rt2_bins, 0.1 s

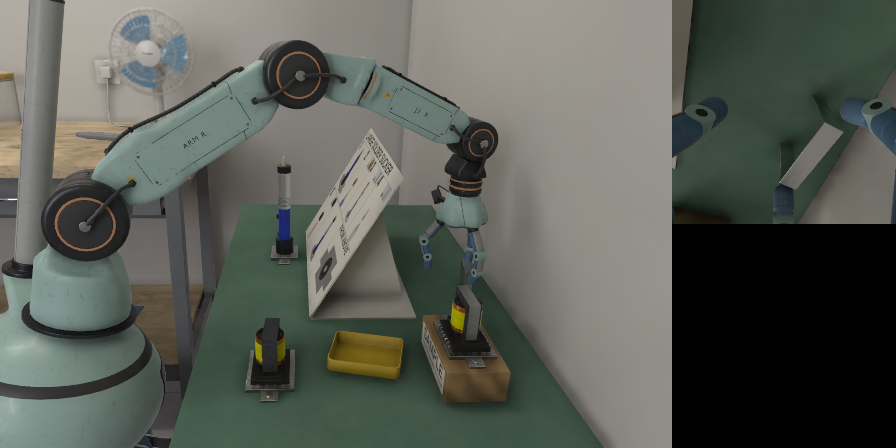R 583 -176 55, 0 0 -100, 76 -65 0, 92, tips 0 -54 147, 47 27 147, -47 27 146. Base. Camera -166 -859 501, 52 78 -35, 83 -55 3

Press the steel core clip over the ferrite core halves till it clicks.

0 128 128 128 128 128 128 126 128 132 128 125 126 128 132 126 128 128 128 128
